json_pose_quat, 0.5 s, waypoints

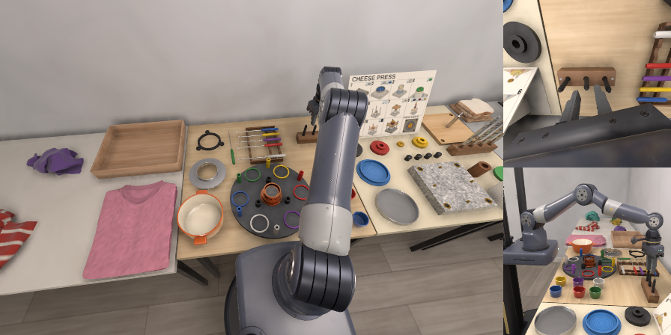R 689 -240 129, 5 -6 -100, -26 96 -7, 28. Base. Head -7 54. Camera 14 144 765, 58 -7 -81, -12 -99 0
{"arm": {"position": [0.689, -0.240, 0.129], "rotation": [0.019, -0.132, 0.991, -0.033], "gripper": 0.028}, "base": [0.000, 0.000, 0.000], "head": [-0.120, 0.950]}

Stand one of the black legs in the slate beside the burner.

{"arm": {"position": [0.692, -0.245, 0.067], "rotation": [0.030, -0.132, 0.990, -0.036]}}
